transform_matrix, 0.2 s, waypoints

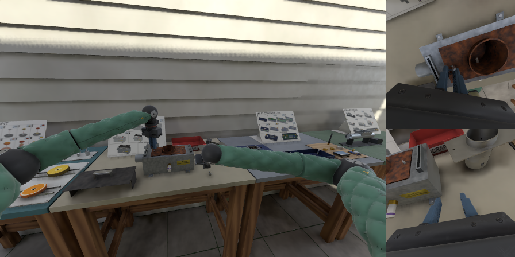R 779 -193 81, 74 -1 -67, -3 -100 -1, 45. L 905 83 148, 0 0 -100, -51 -86 0, 13. Base. Camera 157 -20 496, 93 -18 -31, -19 -98 0
right matrix: 0.670 -0.029 0.742 0.779 -0.026 -1.000 -0.015 -0.193 0.742 -0.009 -0.671 0.081; gripper: 0.045
left matrix: 0.859 -0.512 0.002 0.905 -0.512 -0.859 0.000 0.083 0.002 0.000 -1.000 0.148; gripper: 0.013
base: 0.000 0.000 0.000

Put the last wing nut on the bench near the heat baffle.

left matrix: 0.995 -0.104 0.000 0.924 -0.104 -0.995 0.002 0.156 0.000 -0.002 -1.000 0.156; gripper: 0.001
